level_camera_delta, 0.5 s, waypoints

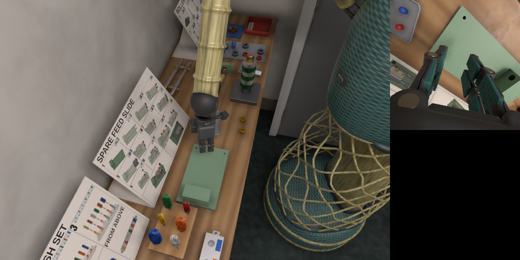R -7 912 585, -1 100 0, 13 0 -99, 36. Base. Camera 1021, -4 82 58, 100 5 0

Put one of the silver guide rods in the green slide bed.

R459503676500454499500 B500500500
